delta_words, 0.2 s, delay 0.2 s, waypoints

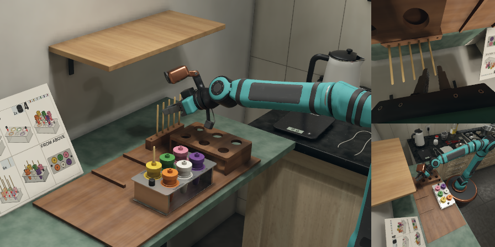R -19 841 1843, -77 49 40, -46 0 -89, 21. Camera 1885, 2 43 90, 100 -4 0

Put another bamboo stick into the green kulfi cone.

R left 24 down 20 away 15 tipaway 0
